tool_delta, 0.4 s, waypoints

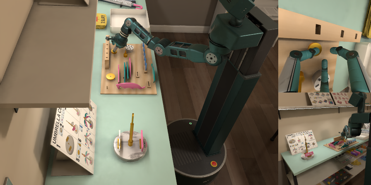R -78 1141 1516, -29 85 44, 35 -34 87, 35, tips 0 -25 152, 23 13 152, -23 13 152. Base. Camera 1183, 5 72 69, 100 -7 0

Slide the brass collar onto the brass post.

R483499494499500500503t500496501i500500500m500501500 B500500500
